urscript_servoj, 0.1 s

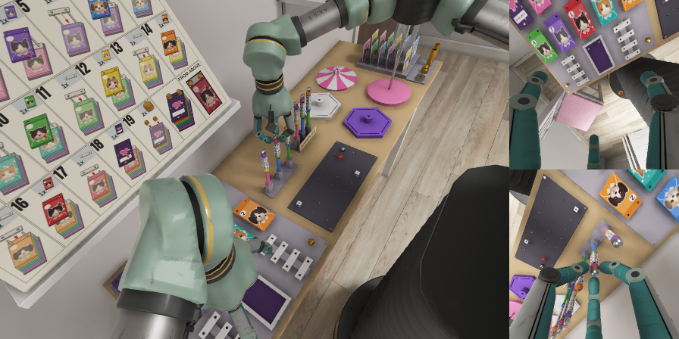R joints 105 14 -115 69 -96 91 -162, 597 -89 188, 0 0 -100, 100 8 0, 19, tips 0 -18 147, 15 9 147, -15 9 146. L joints 109 55 -96 118 -114 114 -65, 420 270 257, 0 0 -100, 0 -100 0, 142, tips 0 82 147, 71 -41 147, -71 -41 147. Torso joints 343. Camera 282 303 699, 45 -42 -79, -79 -59 -14
servoj([1.8321, 0.2418, -2.0032, 1.2024, -1.6678, 1.5884, -2.8292]) # right
rq_move(221) # right
set_thumb([0.000, -0.018, 0.147]) # right
set_index([0.015, 0.009, 0.147]) # right
set_middle([-0.015, 0.009, 0.146]) # right
servoj([1.8944, 0.9686, -1.6729, 2.0588, -1.9950, 1.9966, -1.1428]) # left
rq_move(0) # left
set_thumb([0.000, 0.082, 0.147]) # left
set_index([0.071, -0.041, 0.147]) # left
set_middle([-0.071, -0.041, 0.147]) # left
set_torso([0.343])

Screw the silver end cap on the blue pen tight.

servoj([1.8322, 0.2417, -2.0034, 1.2022, -1.6672, 1.5883, -2.8276]) # right
rq_move(236) # right
set_thumb([0.000, -0.012, 0.147]) # right
set_index([0.011, 0.006, 0.147]) # right
set_middle([-0.012, 0.007, 0.147]) # right
